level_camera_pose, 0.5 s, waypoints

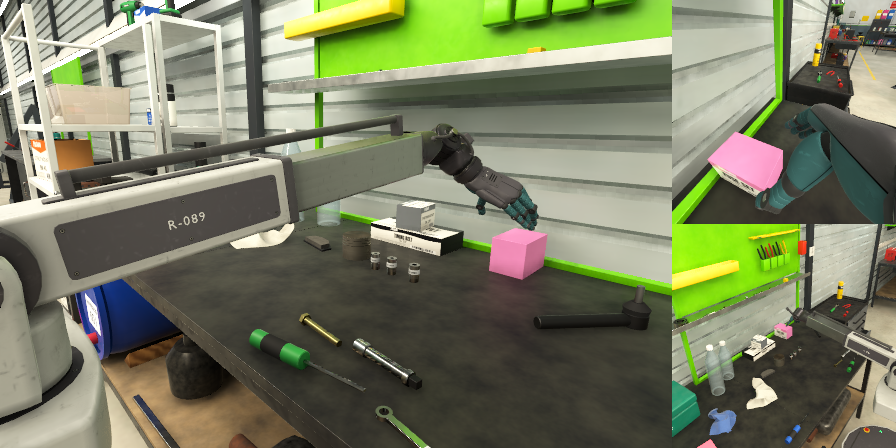R 387 192 867, 39 81 44, 75 0 -66, 93, tips 15 -10 122, 21 103 119, 4 105 123, -13 105 119, -28 102 98. Camera 344, 0 24 97, 100 0 0
R597548467539581544575500434093t500500500i500500500m500500500r500500500l500500500

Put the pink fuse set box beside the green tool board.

R584538459526590535580500440093
